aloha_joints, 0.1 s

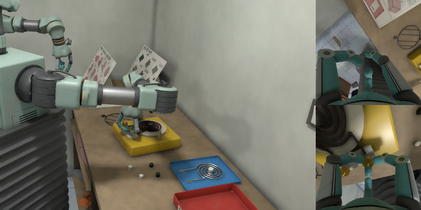R joints 84 54 -94 115 -128 100 31, 439 -266 81, 0 0 -100, -100 1 0, 20, tips 0 -19 132, 14 11 132, -15 8 132. L joints 105 44 -96 106 -123 102 -14, 536 216 239, 26 0 -97, 68 -71 18, 10, tips 0 -1 147, 16 -9 108, -17 -9 108. Torso joints 359. Base. Camera -585 -945 756, 81 44 -40, 50 -86 8
[1.837, 0.766, -1.669, 1.857, -2.147, 1.780, -0.245, 0.07, 0.000, -0.001, 0.147, 0.016, -0.009, 0.108, -0.017, -0.009, 0.108, 1.463, 0.943, -1.643, 2.008, -2.236, 1.747, 0.548, 0.14, 0.000, -0.019, 0.132, 0.014, 0.011, 0.132, -0.015, 0.008, 0.132, 0.359, 0.000, 0.000, 0.000]

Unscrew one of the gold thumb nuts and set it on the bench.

[1.831, 0.767, -1.670, 1.859, -2.151, 1.775, -0.242, 0.07, 0.000, -0.001, 0.147, 0.016, -0.010, 0.109, -0.017, -0.009, 0.108, 1.530, 0.933, -1.739, 1.999, -2.186, 1.677, -0.011, 0.04, 0.000, -0.013, 0.128, 0.006, 0.003, 0.125, -0.007, 0.004, 0.126, 0.362, 0.000, 0.000, 0.000]
